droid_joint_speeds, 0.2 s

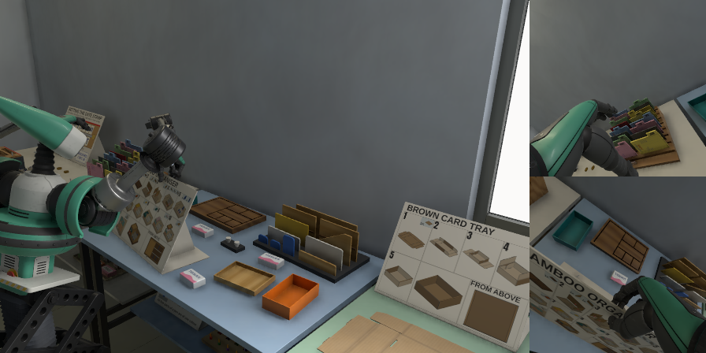R joints -5 135 42 110 122 -82 68, 458 -191 1006, -40 18 -90, 82 -36 -44, 14, tips 15 32 124, 24 61 126, 6 62 125, -10 40 66, -22 39 59. L joints 121 86 -64 135 69 -75 51, 495 267 1097, 49 0 -87, -87 0 -49, 96, tips 15 12 123, 21 -106 124, 4 -106 125, -13 -107 122, -28 -104 102. Torso joints 130. Base. Camera -851 -1254 1605, 84 42 -33, 45 -89 1

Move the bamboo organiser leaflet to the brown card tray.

[0.00, 0.00, 0.00, 0.00, 0.00, 0.00, 0.00, 0.94, 0.000, 0.014, 0.000, 0.000, -0.026, 0.001, 0.000, -0.022, 0.000, 0.000, 0.000, 0.000, 0.000, 0.000, 0.000, 0.00, 0.00, 0.00, 0.00, 0.00, 0.00, 0.00, 0.00, 0.000, 0.000, 0.000, 0.000, 0.000, 0.000, 0.000, 0.000, 0.000, 0.000, 0.000, 0.000, 0.000, 0.000, 0.000, 0.000, 0.000, 0.000, 0.00]
